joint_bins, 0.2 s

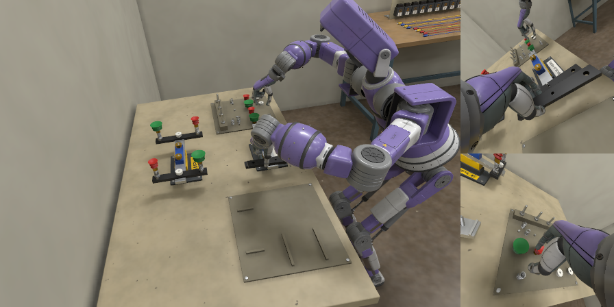R joints 124 87 -85 133 60 -83 72, 445 -342 90, 0 0 -100, 91 -41 0, 22, tips 15 21 124, 15 72 125, 6 43 74, -10 41 66. L joints 123 44 -83 89 117 -73 -47, 531 108 111, 0 1 -100, 0 100 1, 24, tips 15 -28 124, 24 -67 125, 6 -67 125, -10 -43 56. Torso joints 349. Base. Camera 706 982 825, -5 -80 -60, -99 13 -9

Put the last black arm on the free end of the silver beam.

125 151 125 117 127 146 107 58 128 128 128 128 128 128 128 128 128 128 128 128 134 106 124 125 124 136 146 24 128 128 128 128 128 128 128 128 128 128 128 128 127 128 128 128
